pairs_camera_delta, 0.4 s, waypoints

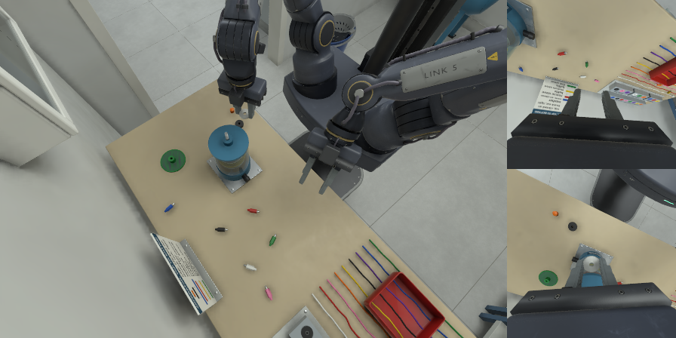R -24 -162 670, 3 39 92, 92 35 -18, 30. L 142 34 568, -30 81 50, 86 46 -22, 41. Base. Camera 746, -3 -39 -92

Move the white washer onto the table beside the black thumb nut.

R: position x=+21 y=+14 z=+115 rotation rx=+0.0 ry=+0.1 rz=+0.0 grip=-30 | L: position x=+0 y=+0 z=+0 | base forward=+0 left=+0 turn_left=+0.0
